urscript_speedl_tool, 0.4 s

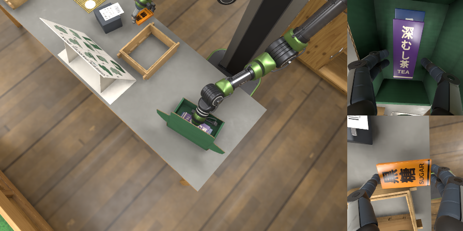R -116 1074 889, -10 99 10, 73 0 68, 105, tips 0 -62 146, 12 60 147, -12 60 146. L 163 1114 293, 0 100 0, -53 0 -85, 67, tips 0 43 145, 12 -42 147, -12 -42 147. Base. Camera 1167, 5 96 28, 100 -5 0

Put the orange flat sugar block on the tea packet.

speedl(in_tool([-0.226, -0.079, -0.071, -0.06, 0.01, -0.59]), a=5) # right
rq_move(72) # right
set_thumb([0.000, 0.000, 0.000]) # right
set_index([0.000, 0.000, 0.000]) # right
set_middle([0.000, 0.000, 0.000]) # right
speedl(in_tool([0.077, -0.018, -0.129, -0.01, 0.00, -0.09]), a=5) # left
rq_move(165) # left
set_thumb([0.000, -0.032, 0.000]) # left
set_index([0.000, 0.032, 0.000]) # left
set_middle([0.000, 0.032, 0.000]) # left
set_base([0.000, 0.000, 0.000])
